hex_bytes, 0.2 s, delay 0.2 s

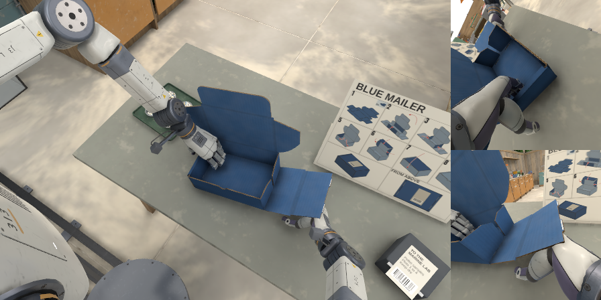R 187 835 298, -63 67 39, 46 -8 88, 54, tips 15 12 124, 21 81 126, 4 82 125, -12 82 122, -27 84 109. L -75 847 477, 1 98 18, -85 -8 52, 74, tips 16 -2 124, 21 -90 126, 4 -92 125, -12 -92 121, -27 -92 108. Base. Camera 1656, -1 86 52, 100 1 0

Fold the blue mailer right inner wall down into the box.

8008008008008008006F980080080080080080080080080080080080080080080080C7F683580080080035A800800800800800800800800800800800800800800800800800800
